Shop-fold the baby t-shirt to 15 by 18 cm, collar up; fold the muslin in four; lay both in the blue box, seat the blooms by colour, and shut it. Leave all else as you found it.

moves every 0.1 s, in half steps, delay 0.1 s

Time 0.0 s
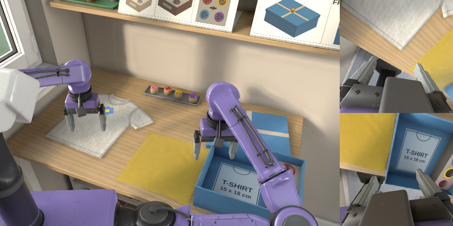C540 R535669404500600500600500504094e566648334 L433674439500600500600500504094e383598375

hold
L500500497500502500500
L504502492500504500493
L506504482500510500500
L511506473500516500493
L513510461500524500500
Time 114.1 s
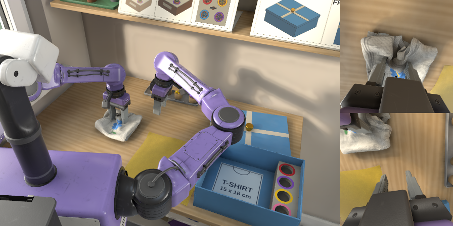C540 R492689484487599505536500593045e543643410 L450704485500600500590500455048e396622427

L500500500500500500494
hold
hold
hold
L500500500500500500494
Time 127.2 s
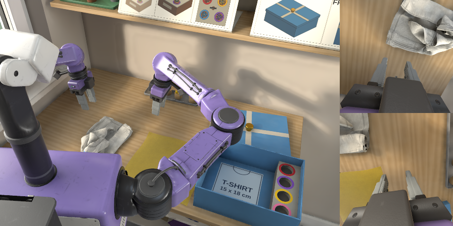C540 R489690484487599505537500593045e542644411 L422688487513599496467500406044e355624432

R453510484 L510516500
R449512482500500503500 L513518500
R444514481 L514520499
R441514481500500503500 L514522499500502497500
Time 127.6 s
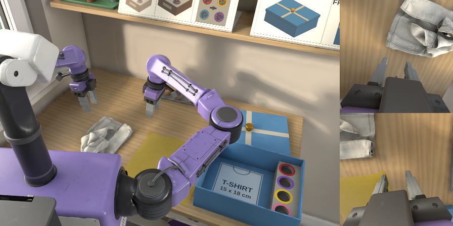C540 R483691481487599505536500593045e541643412 L424690487514599495466500406044e356626433

R441514481 L514522499
R441514481e484508515 L514522499
R441514481501500502500e483510517 L516522497499502498500
R441514481e483510517 L514520499499502498500
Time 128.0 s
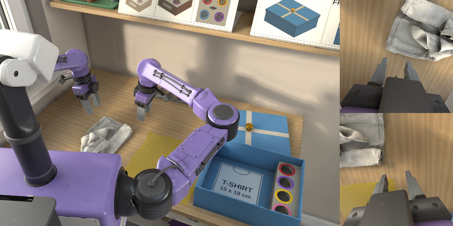C540 R474694479486599506537500593045e538644414 L426693487515599495465500406044e357627434

R446514482e484502513 L514520499
R451512483500500503500 L513518500
R456510484 L512516498
R463508489 L509514498499502498500
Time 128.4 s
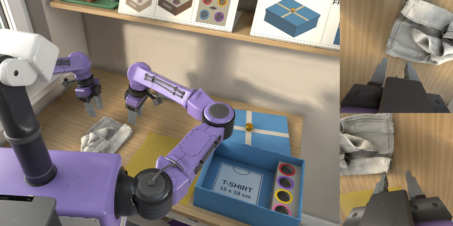C540 R466696476485599506537500593045e536644417 L428696487516599494464500407044e358629435

R472506491501500502500 L507510499
R479504494 L504506499
hold
L502502499
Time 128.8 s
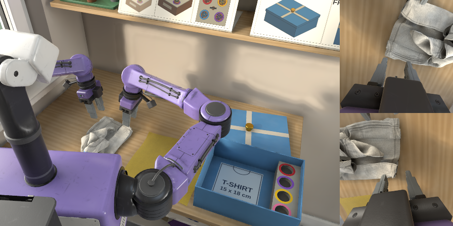C540 R462697475484599506537500593045e534644418 L429698487516598493464500407044e359630435

hold
hold
L500500500
hold
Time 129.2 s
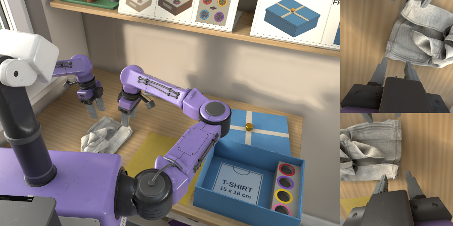C540 R461697475484599506537500593045e534644418 L429698487516598493464500407044e359630435

hold
R500500500500502500500
R500500500500506500500 L498498501
R497500500499512498500 L494498502
R497500500499518498500 L493498503502500499500
R497500500497526497500 L488498504500500497500
R497500500497532497497e493490503 L485498504
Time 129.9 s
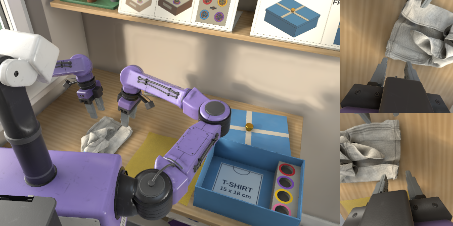C540 R461697475485599507542500591045e534643418 L429698487516598494463500407044e358630435

R497500500496538495500 L484496505
R497500500496544495500 L482496507499500498500
R496500501496548495500 L482496507499500498500
R494500499496550495500e482480507 L482496507
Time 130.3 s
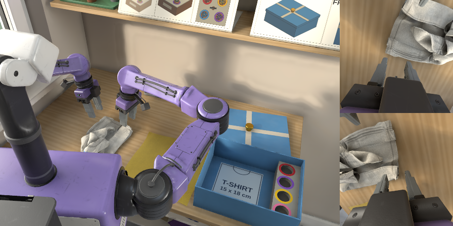C540 R460697475489599508559501581042e532640418 L426697488518598493464500407044e356630435

R494500499495552494500 L484498505499500498500
R494500499495554494497 L484498505500500497500
R494500499495556494500 L485498504
R494498499496556495500e479478506 L488498504
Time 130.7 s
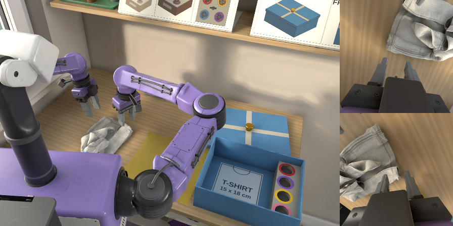C540 R460697475494600507578500562039e529637419 L424697489519598493464500407044e354630434

R494498499495554497500 L491498502499500498500
R496498498495552497500 L494498502
R496500498496548498500
R494500499496546498500
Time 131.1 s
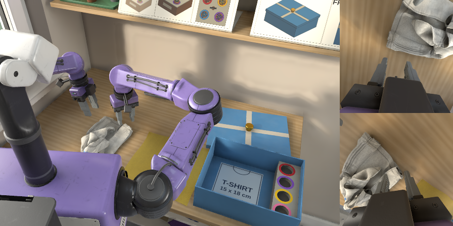C540 R459697475498600506592500538039e526633420 L423697489519598493464500407044e354630434

R493500498497544500500e485486504
R493500498497542500497
R493502498497544500497
R493502498496544501500
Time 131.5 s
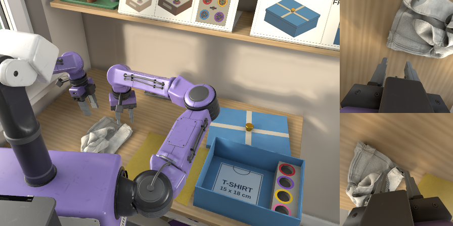C540 R458697474499600505598500519036e524632421 L422697489520598492464500407044e354630434

R492504499496546501500
R493504501496546501500e483490504
R493504501496546501500
R492504499497542500500
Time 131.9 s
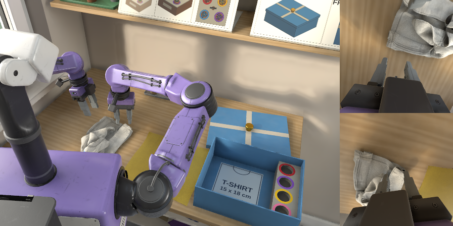C540 R457697474500600503600500492036e521629421 L422697489520598492464500407044e354630434

R494506499497540500500
R493506498497536500500
R494506499497530500500e490496503
R496506501497524500500
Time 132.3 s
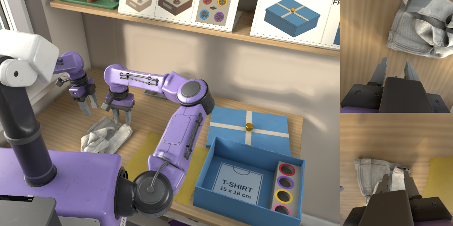C540 R456698474500600501597500474036e520628421 L422697489520598492464500407044e354630434

R497508500
R497510500
R499512498500504500500
R499514498
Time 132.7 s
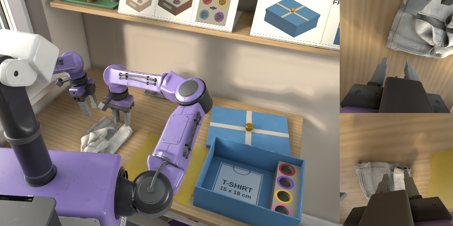C540 R455699474500600500593500464036e518628422 L422697489520598492464500407044e354630434

R500518500
R500520500
R500522500
R500524500
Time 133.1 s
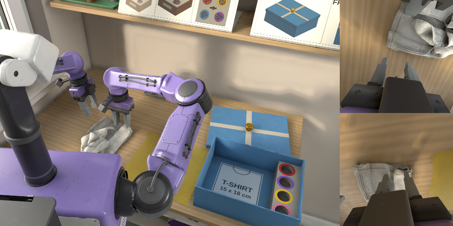C540 R455702474500600500593500464036e518629422 L422697489520598492464500407044e354630434

R500522500
R500520500e504516505
R500516500
R500512500
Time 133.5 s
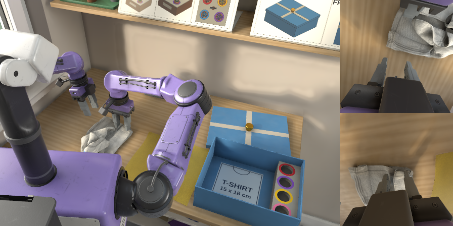C540 R455705474501600500593499464036e518631423 L422697489520598492464500407044e354630434

hold
hold
hold
hold
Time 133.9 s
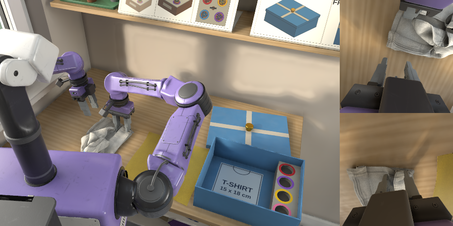C540 R455706474500600500593500464036e518631423 L422697489520598492464500407044e354630434

R500500500500500500494
hold
hold
hold
R500500500500500500496
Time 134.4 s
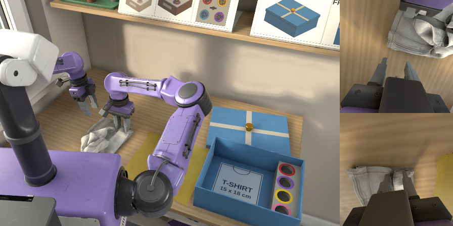C540 R455707474501600500593500464030e518631423 L422697489520598492464500407044e354630434

hold
hold
hold
R500500500500500500494
hold
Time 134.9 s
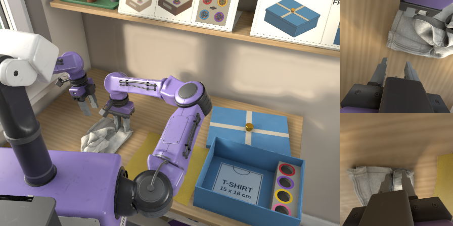C540 R455707474501600500593499464020e518631423 L422697489520598492464500407044e354630434

hold
hold
R500500500500500500495
hold
hold
